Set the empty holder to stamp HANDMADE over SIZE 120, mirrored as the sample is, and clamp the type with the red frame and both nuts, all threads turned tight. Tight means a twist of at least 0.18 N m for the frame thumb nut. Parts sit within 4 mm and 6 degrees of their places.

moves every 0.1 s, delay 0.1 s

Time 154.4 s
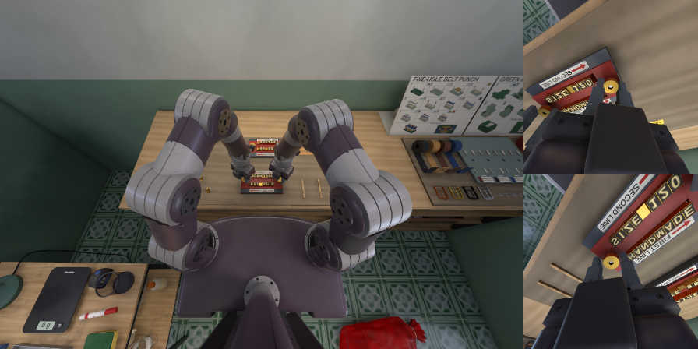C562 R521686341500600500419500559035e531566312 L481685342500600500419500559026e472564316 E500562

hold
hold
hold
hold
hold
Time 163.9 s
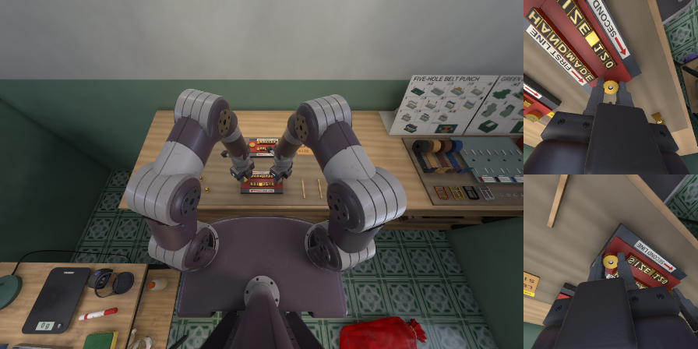C562 R521686341500600499426500433025e530565313 L481685341500600500426500433026e471563316 E500562

R500498499501513500510 L501498499500513500510
R500498499500507500500
L501498498500502499500
hold
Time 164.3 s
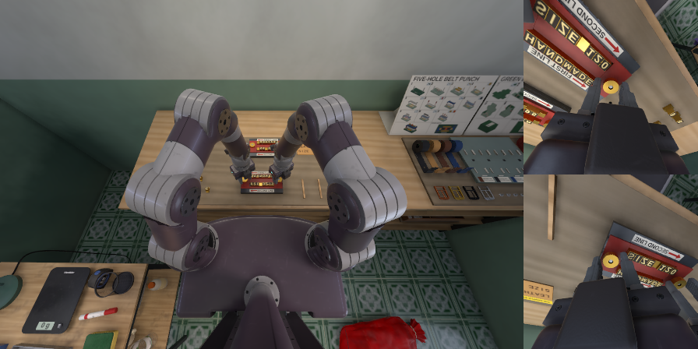C562 R521685341500600500416500446035e530564313 L481684341500600500416500446036e471563316 E500562

R500500499500496500500 L500500499500496500500
R500499499500475500500 L500499500500475500500
R501498499500452500500 L500497499500452500500
R501497499500441500500 L500497499500441500500
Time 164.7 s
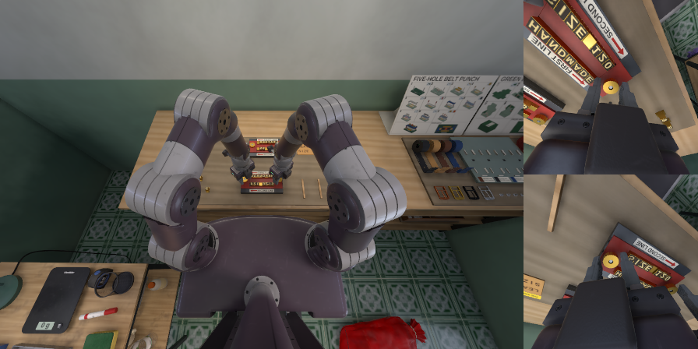C562 R521685341500600500431500428035e530564313 L481684341500600500431500428036e471563316 E500562

R500498499500439500500 L500499499500439500500
R500499499500439500500 L500500499500439500500
R500500499500439500500 L500499499500439500500
R500500499500439500500 L500499499500439500500
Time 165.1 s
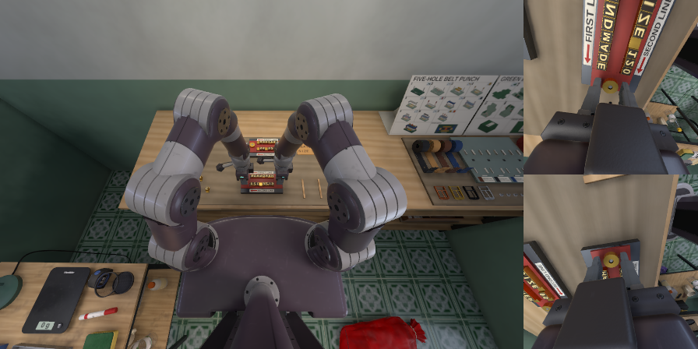C562 R521685341500600500524500403035e530564313 L481684341500600500524500403036e472563316 E500562

R500499499500439500500 L500499499500439500500
R500499499500439500500 L500499499500439500500
R500499499500439500500 L500499499500439499500
R500499499500439500500 L500499499500439499500
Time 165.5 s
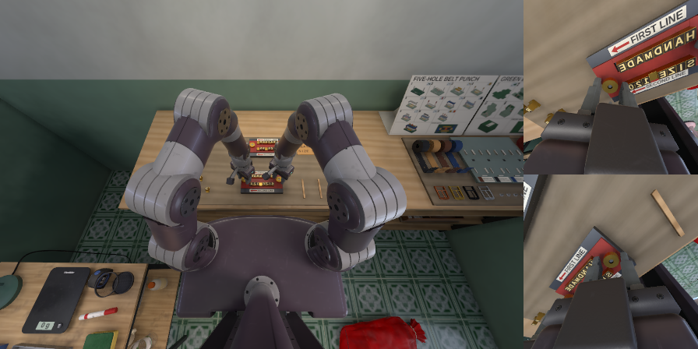C562 R521685341500600500585500448035e530564313 L481684341500600500585500448036e472563316 E500562

R500499499500439500500 L500499499500439500500
R500500499501439499500 L500499500500439500500
R500500499501439499500 L500499500500439500500
R500499499500439500500 L500500499500439499500
